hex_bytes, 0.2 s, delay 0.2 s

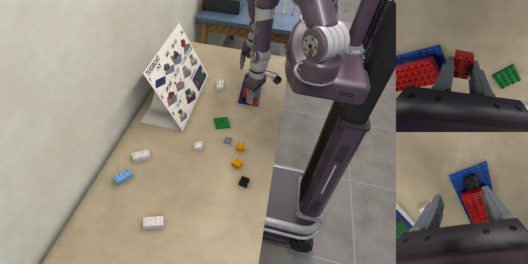R 266 863 1295, 0 100 -1, 91 0 -41, 72. L 252 878 1081, 0 100 0, -63 0 -78, 31. Base. Camera 954, 1 71 71, 100 -2 0

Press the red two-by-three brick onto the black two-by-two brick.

7F58037FD8008008003AB803808800800800800CB0800800800
